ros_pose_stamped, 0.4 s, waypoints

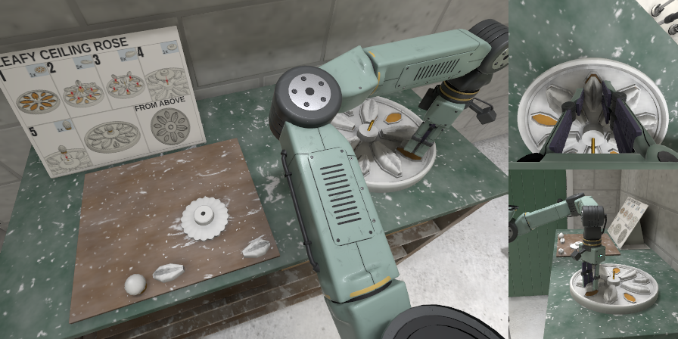R 597 -366 67, 0 0 -100, -59 81 0, 29. Base. Camera 296 145 553, 57 -15 -80, -29 -96 -2
pose: {position: {x: 0.5970, y: -0.3655, z: 0.0671}, orientation: {x: -0.308, y: 0.951, z: 0.000, w: 0.000}}
gripper: {position: 0.0290}
base: {forward: 0.0000, left: 0.0000, turn_left: 0.000}

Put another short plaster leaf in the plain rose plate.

pose: {position: {x: 0.5970, y: -0.3653, z: 0.0526}, orientation: {x: -0.306, y: 0.952, z: 0.002, w: 0.001}}
gripper: {position: 0.0000}
base: {forward: -0.0005, left: 0.0004, turn_left: 0.000}
